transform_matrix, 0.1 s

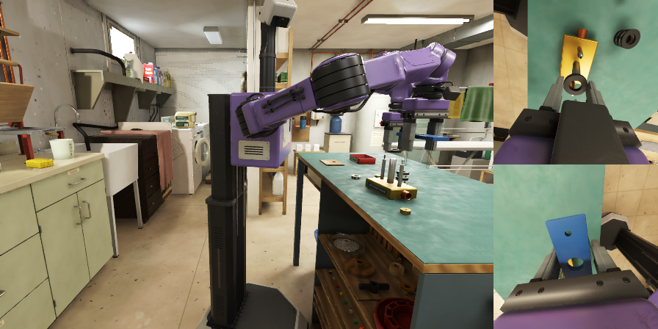R 508 -187 209, 0 0 -100, -92 -40 0, 58. L 507 43 171, 0 0 -100, 92 40 0, 45. Base. Camera 260 -958 307, -28 93 -22, 96 29 0
right matrix: 0.401 -0.916 0.002 0.508 -0.916 -0.401 -0.001 -0.187 0.002 -0.001 -1.000 0.209; gripper: 0.058
left matrix: -0.403 0.915 -0.003 0.507 0.915 0.403 -0.001 0.043 0.000 -0.003 -1.000 0.171; gripper: 0.045
base: 0.000 0.000 0.000

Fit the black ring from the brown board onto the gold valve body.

right matrix: 0.401 -0.916 0.003 0.508 -0.916 -0.401 -0.001 -0.187 0.002 -0.002 -1.000 0.209; gripper: 0.054
left matrix: -0.404 0.915 -0.003 0.508 0.915 0.404 -0.001 0.044 0.000 -0.003 -1.000 0.164; gripper: 0.039
